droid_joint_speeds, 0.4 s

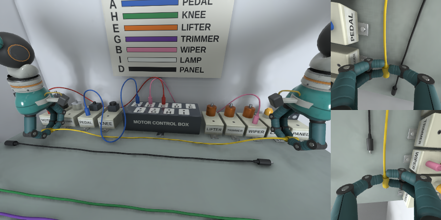R joints 99 80 -115 110 -95 51 -122, 435 -349 850, 11 -5 -99, 99 -12 12, 6, tips 0 -14 129, 12 8 130, -12 11 131. L joints 100 50 -120 70 -70 49 -153, 587 297 826, 13 7 -99, -99 11 -12, 6, tips 0 12 129, 12 -10 129, -12 -12 130. Torso joints 477. Base. Head -7 25. Camera 200 -12 1064, 90 -11 -42, -12 -99 0

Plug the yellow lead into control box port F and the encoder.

[0.01, 0.38, 0.14, 0.34, 0.11, -0.49, -0.37, 1.00, 0.000, 0.013, -0.010, 0.000, -0.011, -0.006, 0.000, -0.009, -0.007, 0.11, 0.62, -0.14, 0.78, -0.40, -0.97, 0.74, 1.00, 0.000, 0.000, 0.000, 0.000, 0.000, 0.000, 0.000, 0.000, 0.000, -0.002, 0.000, 0.000, 0.000, 0.00, 0.00]
